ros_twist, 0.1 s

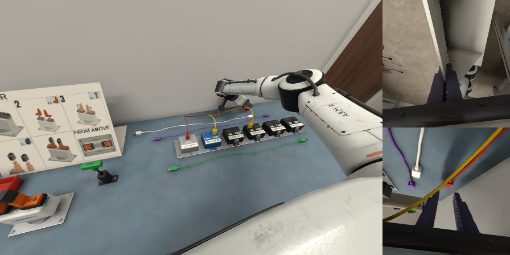R 611 -553 894, 7 -82 -57, 100 9 -1, 31. L 18 616 809, -21 -49 -85, 96 5 -27, 3. Base. Head -20 46. Camera 146 -28 1333, 65 -24 -72, -34 -94 0

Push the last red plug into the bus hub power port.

right_twist: {linear: {x: 0.002, y: -0.002, z: -0.084}, angular: {x: 0.00, y: 0.00, z: 0.00}}
right_gripper: {position: 0.031}
left_twist: {linear: {x: 0.000, y: 0.000, z: 0.000}, angular: {x: 0.00, y: 0.00, z: 0.00}}
left_gripper: {position: 0.000}
cmd_vel: {linear: {x: 0.000, y: 0.000}, angular: {z: 0.00}}
head: {pan: 0.00, tilt: 0.00}
